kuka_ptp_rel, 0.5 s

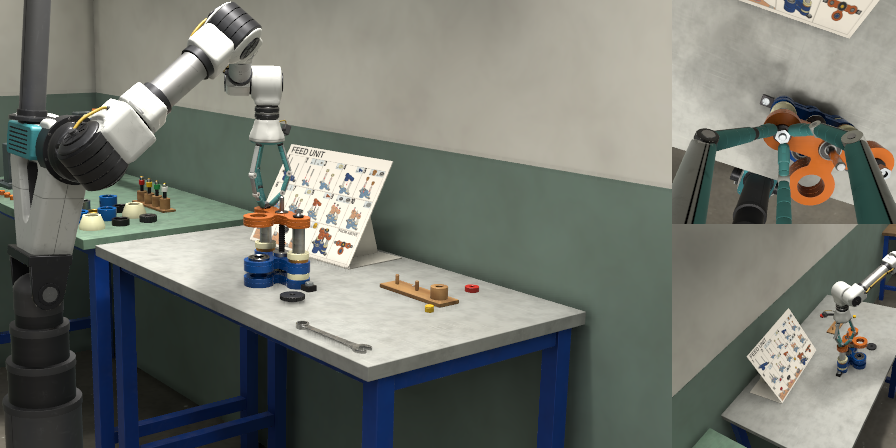R joints 135 2 -127 86 137 -66 159, 603 59 184, -1 1 -100, -14 -99 0, 17, tips 0 -17 200, 12 6 200, -13 8 200. Torso joints 282. Base. Camera -711 -2015 644, 58 79 -21, 81 -59 1

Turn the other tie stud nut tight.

PTP_REL {A1 -1.66, A2 5.30, A3 7.91, A4 -0.23, A5 -5.61, A6 -8.29, A7 -30.79}
GRIP(26.4)
SET_thumb({thumb_x 0.0, thumb_y -1.8, thumb_z 0.0})
SET_index({index_x 4.4, index_y 2.3, index_z 0.1})
SET_middle({middle_x -2.7, middle_y 1.5, middle_z 0.0})
